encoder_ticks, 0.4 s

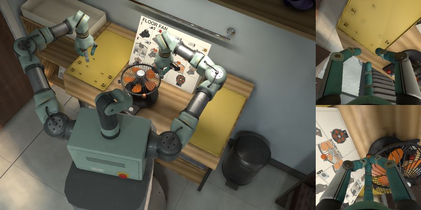R joints 98 27 -88 92 -123 116 91, 525 -119 950, 2 0 -100, -43 90 0, 1, tips 0 -4 146, 9 6 147, -9 5 146. L joints 110 43 -107 86 -110 107 -33, 546 288 960, 0 0 -100, 78 -63 0, 40, tips 0 28 147, 24 -14 146, -24 -14 146. Torso joints 287. Base. Camera -461 -213 2167, 54 6 -84, 18 -98 5
3159,2360,1046,3094,653,3369,3080,1,0,-4,146,9,6,147,-9,5,146,3294,2537,833,3023,799,3263,1678,40,0,28,147,24,-14,146,-24,-14,146,287,0,0,2048

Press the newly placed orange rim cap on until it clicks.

3166,2356,1044,3085,664,3376,3071,0,0,4,142,-3,-2,140,0,0,141,3295,2536,833,3019,800,3264,1675,40,0,28,147,24,-14,146,-23,-13,146,287,0,0,2048
